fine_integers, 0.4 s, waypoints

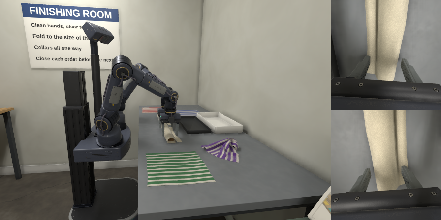R 420 -238 33, 0 0 -100, 100 1 0, 68. L 420 -77 32, 0 0 -100, -100 0 0, 69. Base. Camera 246 -1209 401, 14 96 -22, 99 -14 1
41992,-23847,3267,22116,22272,6,6819,42033,-7739,3250,-22213,22181,-7,6862,0,0,0

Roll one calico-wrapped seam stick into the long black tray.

41989,-23839,1679,22120,22283,10,6819,41903,-7793,1684,-22217,22194,12,6862,0,5,0
